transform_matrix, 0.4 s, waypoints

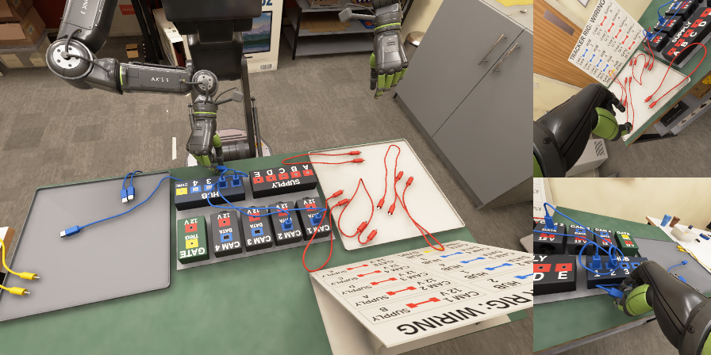R 468 -58 43, 26 23 -94, 83 -56 9, 4, tips 15 33 124, 16 59 125, 7 44 64, -10 41 58, -21 41 52. L 403 404 203, 3 18 -98, -99 17 0, 12, tips 15 -27 124, 15 -66 125, 6 -43 74, -10 -41 66, -21 -39 59. Base. Camera 914 -41 625, -54 16 -82, 22 98 5
right matrix: 0.500 0.826 0.260 0.468 0.799 -0.556 0.230 -0.058 0.334 0.093 -0.938 0.043; gripper: 0.004; thumb: 0.015 0.033 0.124; index: 0.016 0.059 0.125; middle: 0.007 0.044 0.064; ring: -0.010 0.041 0.058; little: -0.021 0.041 0.052
left matrix: -0.168 -0.985 0.027 0.403 -0.970 0.170 0.176 0.404 -0.178 0.004 -0.984 0.203; gripper: 0.012; thumb: 0.015 -0.027 0.124; index: 0.015 -0.066 0.125; middle: 0.006 -0.043 0.074; ring: -0.010 -0.041 0.066; little: -0.021 -0.039 0.059
base: 0.000 0.000 0.000

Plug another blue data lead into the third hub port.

right matrix: 0.494 0.831 0.257 0.470 0.803 -0.549 0.231 -0.063 0.333 0.093 -0.938 0.050; gripper: 0.000; thumb: 0.016 0.047 0.120; index: 0.018 0.045 0.120; middle: 0.007 0.045 0.063; ring: -0.010 0.044 0.055; little: -0.022 0.042 0.051
left matrix: -0.168 -0.985 0.027 0.402 -0.969 0.170 0.176 0.404 -0.178 0.004 -0.984 0.203; gripper: 0.013; middle: 0.006 -0.043 0.075; ring: -0.010 -0.041 0.065; little: -0.021 -0.039 0.058
